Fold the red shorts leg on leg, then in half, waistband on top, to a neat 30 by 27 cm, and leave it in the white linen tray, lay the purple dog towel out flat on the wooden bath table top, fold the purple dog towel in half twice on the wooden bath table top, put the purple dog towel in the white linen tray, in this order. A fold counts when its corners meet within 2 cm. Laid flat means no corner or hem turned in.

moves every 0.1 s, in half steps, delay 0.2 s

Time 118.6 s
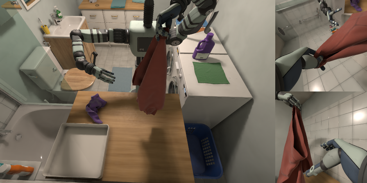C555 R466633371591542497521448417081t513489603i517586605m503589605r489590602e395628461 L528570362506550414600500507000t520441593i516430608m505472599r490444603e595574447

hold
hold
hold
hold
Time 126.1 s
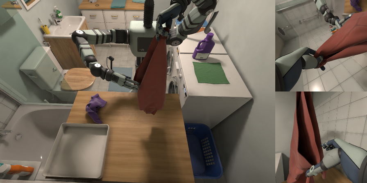C555 R496636364581555522547463420081t513489603i517586605m503589605r489590602e410616436 L528570363506550414600500507000t520441593i516430608m505472599r490444603e595574447

R521518513
R514512509
R508506508
hold
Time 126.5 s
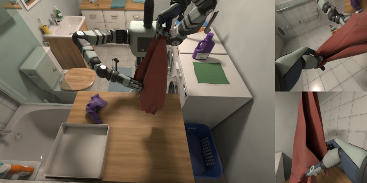C555 R502641366581555522547463420081t513489603i517586605m503589605r489590602e411617435 L528570363506550414600500507000t520441593i516430608m505472599r490444603e595574447

hold
hold
hold
hold
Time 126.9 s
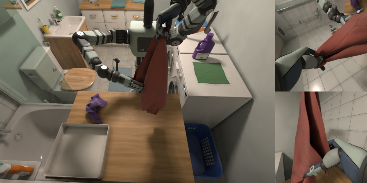C555 R502642367581555522547463420081t513489603i517586605m503589605r489590602e411617435 L528570363506550414600500507000t520441593i516430608m505472599r490444603e595574447

hold
hold
hold
hold
